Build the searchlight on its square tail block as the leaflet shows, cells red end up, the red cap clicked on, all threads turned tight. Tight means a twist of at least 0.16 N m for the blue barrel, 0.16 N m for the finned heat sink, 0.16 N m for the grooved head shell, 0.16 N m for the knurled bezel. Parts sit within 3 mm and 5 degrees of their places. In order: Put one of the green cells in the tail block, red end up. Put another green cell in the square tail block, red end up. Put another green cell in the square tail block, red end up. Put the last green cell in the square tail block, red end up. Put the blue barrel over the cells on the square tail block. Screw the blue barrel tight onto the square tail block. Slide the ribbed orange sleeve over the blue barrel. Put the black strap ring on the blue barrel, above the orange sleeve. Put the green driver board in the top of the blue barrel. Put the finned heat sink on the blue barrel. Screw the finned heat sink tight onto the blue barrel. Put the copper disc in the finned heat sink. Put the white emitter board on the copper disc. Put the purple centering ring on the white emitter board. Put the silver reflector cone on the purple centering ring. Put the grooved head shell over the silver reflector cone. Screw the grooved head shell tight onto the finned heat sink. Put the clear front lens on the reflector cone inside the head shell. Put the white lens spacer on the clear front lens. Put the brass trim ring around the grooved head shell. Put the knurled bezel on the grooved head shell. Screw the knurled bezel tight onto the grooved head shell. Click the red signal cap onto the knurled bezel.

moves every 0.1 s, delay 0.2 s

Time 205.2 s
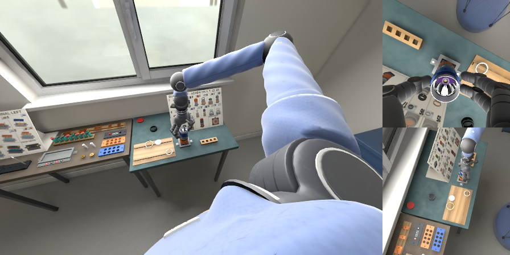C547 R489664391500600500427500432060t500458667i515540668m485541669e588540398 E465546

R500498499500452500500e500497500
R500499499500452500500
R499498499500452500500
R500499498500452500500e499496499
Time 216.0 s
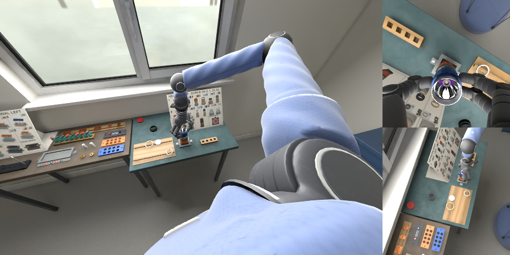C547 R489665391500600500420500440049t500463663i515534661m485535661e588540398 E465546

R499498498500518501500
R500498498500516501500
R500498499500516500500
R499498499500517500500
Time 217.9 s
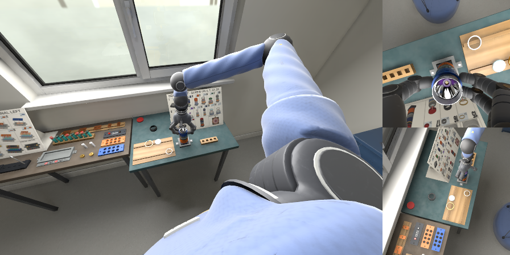C547 R489664391500600500401500510050t500463663i515535662m485536662e588542398 E465546

Rt500496508i500503507m500504507
Rt500499504i500503505
hold
Rt500500499i500501501
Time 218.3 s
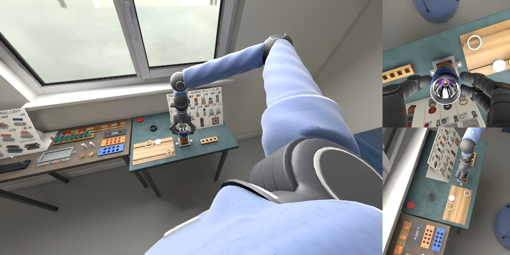C547 R489664391500600500401500510059t500458670i515538668m485540668e588542398 E465546

hold
R500496498t500500499
R500484498t500500499i500501500
R500472499e503478496
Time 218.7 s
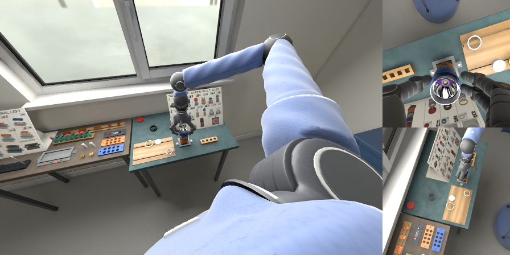C547 R489664391500600500401500510060t500458670i515540670m485541670e588542398 E465546

R499463499e502468495
R498460499500498500500t500501497i500496494m500496494e501469494
R490470498500488499500t500504492i500495493m500495493e491470498
R481485498500477499500i500496493m500496493e478477503
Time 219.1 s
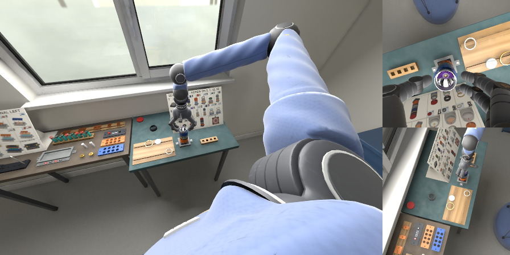C547 R488652391499600500400500510060t500458669i515540670m485541670e589533397 E465546

R470497499500467499500t500503495i500498495m500498495e467485507
R465505499499460500500t500501497e462493508
R464510499499457500500t500501498i500500499e460497508
R465511498500457500500t500500503i500499499m500498499e464507509
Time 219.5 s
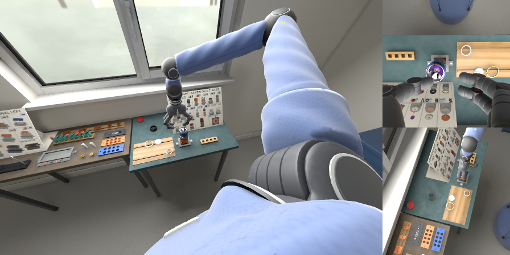C546 R479647391500600500404500473050t500463661i515535661m485535661e581523397 E465546

R464514498500457501500t500500501i500501500m500499500
R463518498499456501500i500501500m500500501
R462522498500456501500t500501497m500501500e458509506
R462526498500455501500e455508504
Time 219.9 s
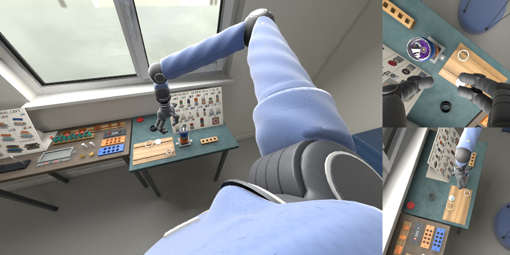C547 R465653391501600499438499421049t500463661i515535660m485534660e564524401 E465546

R462532498500455501500e453511503
R463539498500457501500e455517503
R472542499500467502500e463522502
R483541499500478502500
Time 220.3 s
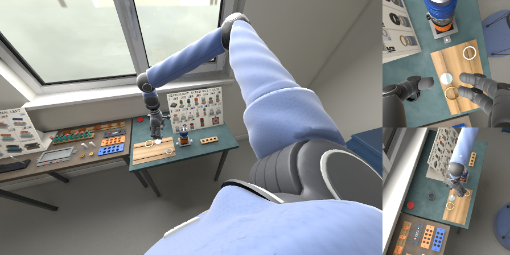C547 R449666391502600498498498400049t500464659i515535660m485535660e544527403 E465546

R493530499500489502500
R498517499501497501500
R500507499
hold
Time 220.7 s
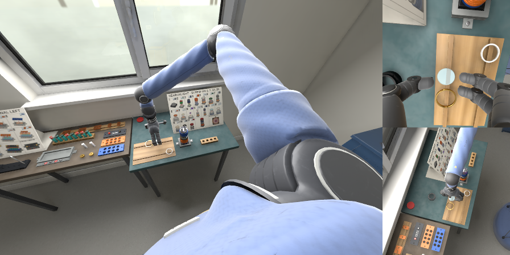C547 R443681390501600497526497404049t500464659i515535660m485535660e532536403 E465546

hold
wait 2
R500504499
R499510499
R499512498
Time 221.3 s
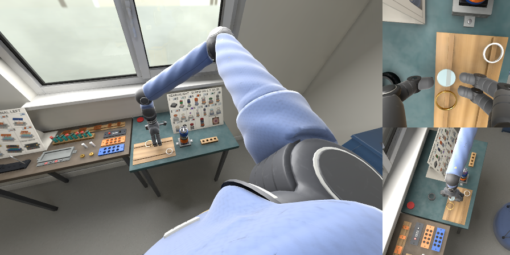C547 R442683391501600498526498403049t500464659i515535660m485535660e531537403 E465546

R500509499
R500505499
hold
hold
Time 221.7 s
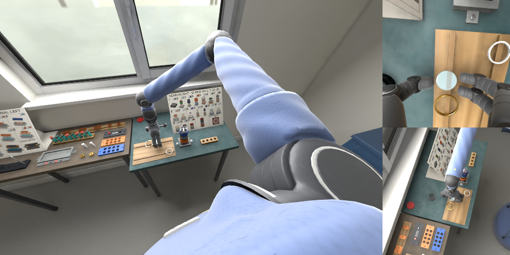C547 R442687390501600498526498403049t500464659i515535660m485535660e530540403 E465546

Rt500504500i500495500m500495500
Rt500505500
Ri500495500m500495500
Rt500506500i500495500m500495500
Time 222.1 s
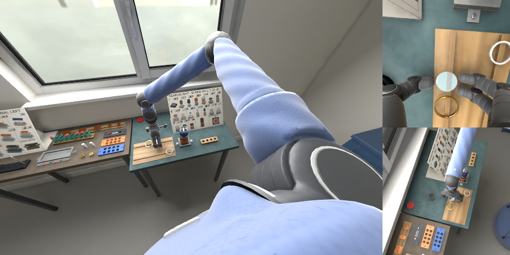C547 R442688391501600498526498403045t500466659i515533660m485533660e530541403 E465546

Rt500505500i500495500m500495500
Rt500504500i500495500m500495500
Rt500500499i500499500m500499500
Rt500502498i500499499m500499499
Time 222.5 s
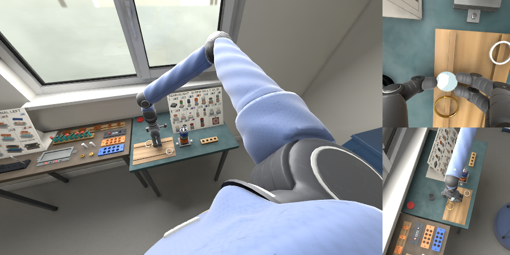C547 R442688391501600498526498403035t500471659i515528660m485528660e530541403 E465546

hold
Rt500504498i500497499m500497499
hold
Rt500503499
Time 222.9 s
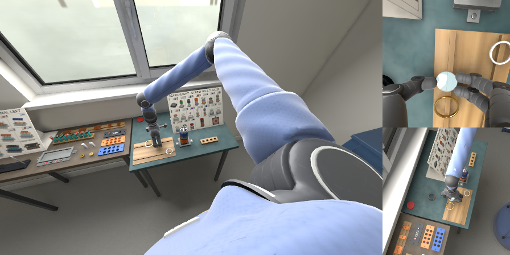C547 R442688391501600498526498403035t500470659i515528660m485527660e530541403 E465546

hold
R500498499
R500494499
R501487499e504494500
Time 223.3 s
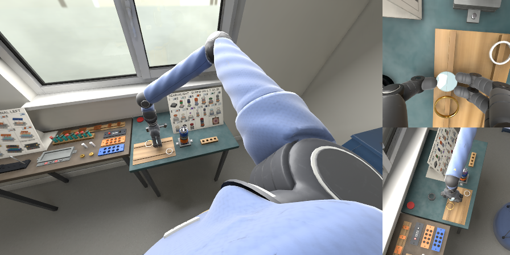C547 R442688391501600498526498403034t500470659i515527660m485527660e530541403 E465546

R502478498e505486499
R505469498e511481499
R513458499e521474498
R523450500
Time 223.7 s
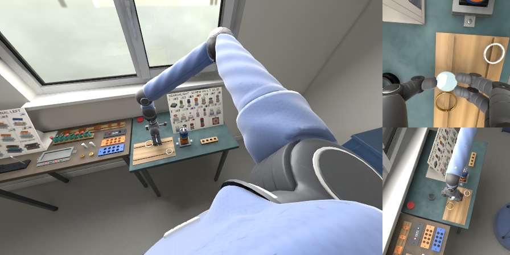C547 R443682390501600498526498403034t500470659i515527660m485527660e532537403 E465546

R534450500
R542455499
R549464500e556482494
R553470500499500499500e558486492
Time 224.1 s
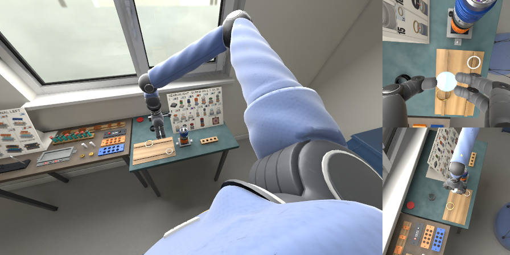C547 R454662391500600499526499403034t500470659i515527660m485527660e545525402 E465546

R556477500e561492490
R557482500e560496488
R550490500e552500488
R538497500
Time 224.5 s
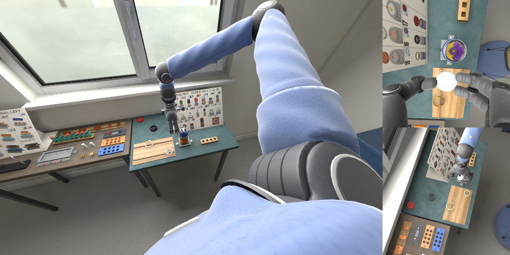C547 R476651391500600498526498403034t500470659i515527660m485527660e570519399 E465546

R521503499
R507505499
R500505499
R500503499
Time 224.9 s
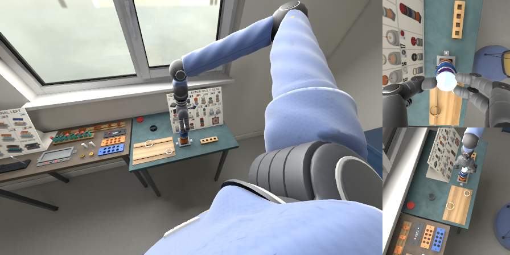C547 R488650391500600498526498403034t500470659i515527660m485527660e586519395 E465546

hold
hold
hold
hold
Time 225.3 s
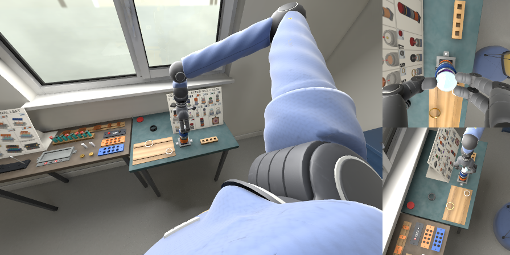C547 R489652391501600498526498403034t500470659i515527660m485527660e586520395 E465546

R499503499
R500506499t500502499i500498499m500498499
R500505499t500501500i500499500m500499500
Rt500499500i500501500m500501500
Rt500498500i500502500m500502500
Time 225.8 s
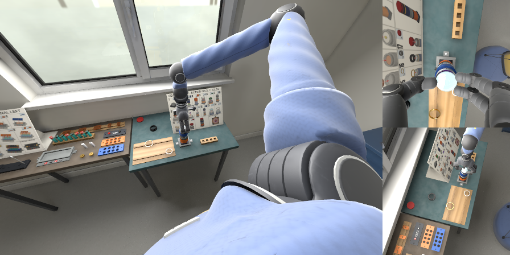C547 R489653391501600498526498403034t500470659i515527660m485527660e585521396 E465546

Rt500496500i500504500m500504500
Rt500494500i500507500m500507500
hold
Rt500498500
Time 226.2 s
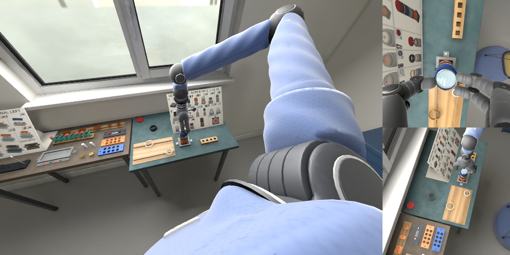C547 R489654391501600498526498403039t500468659i515529660m485529660e585521396 E465546

hold
hold
R495489495
R489482489
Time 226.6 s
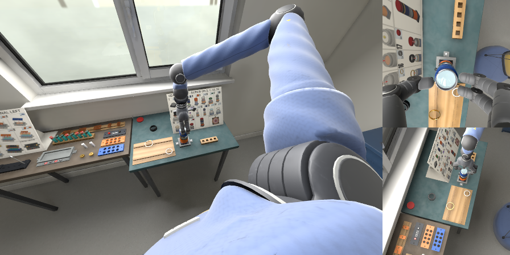C547 R489654391501600498526498403048t500464659i515535660m485534660e585521396 E465546

R475487477e477491505
R463501465e457495510
R458518462e446505513
R460533465e445516513
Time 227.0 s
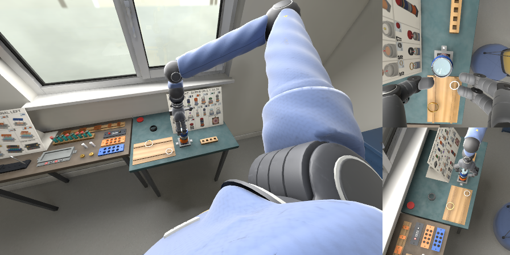C547 R482650385500600498526498403048t500464659i515535660m485535660e580519396 E465546

R469546471e452528512
R478553478e463538511
R487551487e482551510
R493544493e496550508
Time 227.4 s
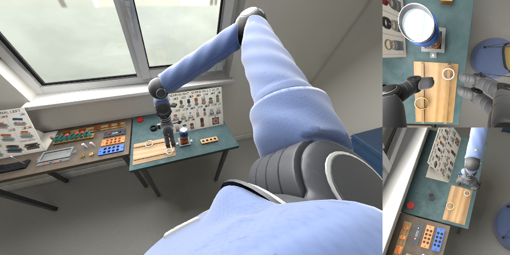C546 R468665372502600498526498403048t500464659i515535660m485535660e557523401 E465546

R498530497
R500516498
R500506499
R500501499
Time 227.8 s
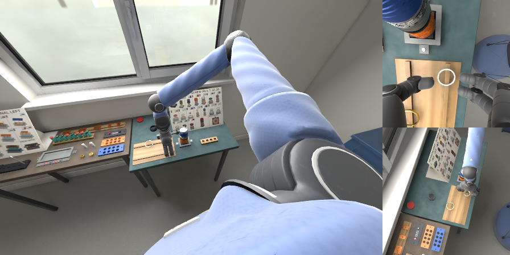C547 R465682370501600498526497403048t500464659i515535660m485535660e550540404 E465546

hold
hold
hold
R499505498
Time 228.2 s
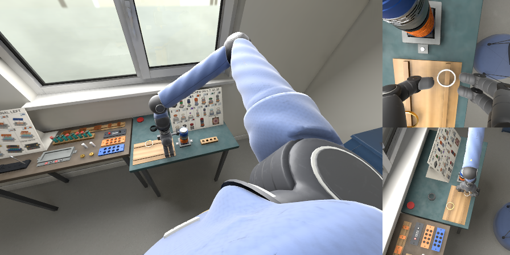C547 R465683370501600498526498403048t500464659i515535660m485535660e550542405 E465546

R499510498
R499512498
R500509499
hold
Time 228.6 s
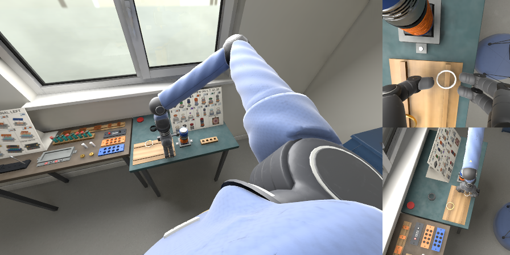C547 R464686370501600498526498403048t500464659i515535660m485535660e549544405 E465546

hold
hold
Rt500504500i500495500m500495500
R499499499
Ri500495500m500495500
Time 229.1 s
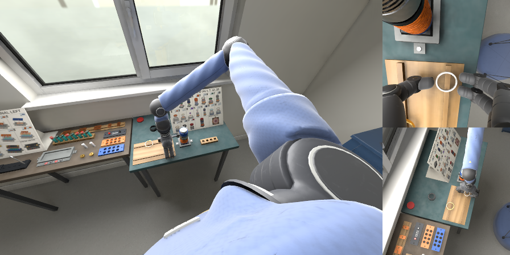C547 R465688370501600498526498403048t500464659i515535660m485535660e549545405 E465546

Rt500506500i500495500m500495500
Ri500495500m500495500
Rt500500499i500499500m500495500
Rt500500498i500499499m500499499
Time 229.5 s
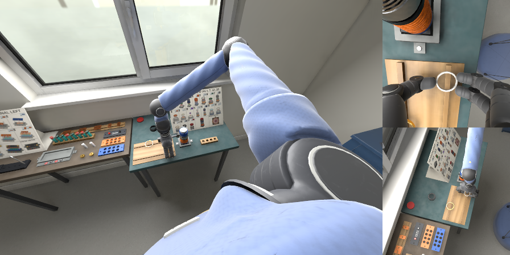C547 R464688370501600498526498403038t500469659i515529660m485529660e549546405 E465546

Rt500503498i500498499m500498499
Rm500499499
Rt500504499i500497499m500498499
hold
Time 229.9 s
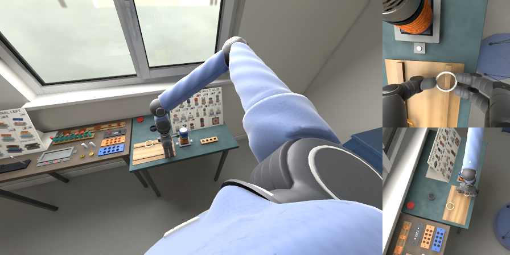C547 R464688370501600498526498403036t500469658i515528660m485527660e549546405 E465546

Rm500497499
hold
R500496499
R500491499
R501481499
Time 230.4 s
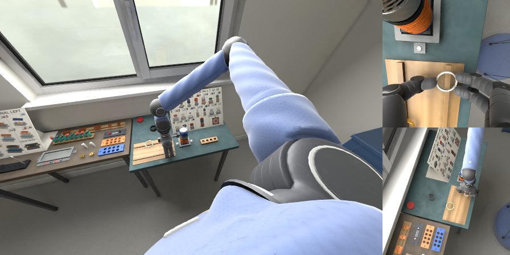C547 R464688370501600498526498403035t500470658i515528660m485527660e549545405 E465546

R502469499e509481498
R504456502e514472496
R507444506e522466494
R515440512e534466492
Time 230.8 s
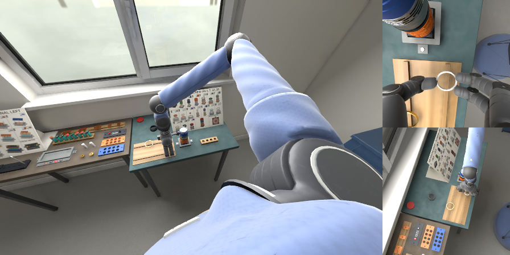C547 R465681370500600498526498403035t500470658i515527660m485527660e551541404 E465546

R523441519e545469490
R532452527e552478488
R540465535e556486486
R540481536e551495487
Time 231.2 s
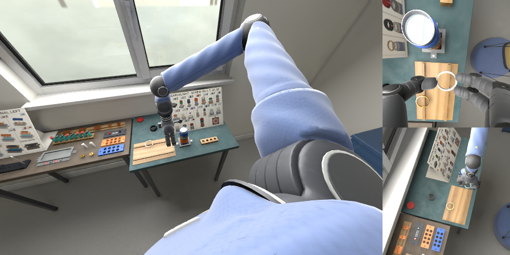C546 R471658375500600498526498403035t500470658i515527660m485527660e565527401 E465546

R535495530
R523505520
R510509509
R502507501
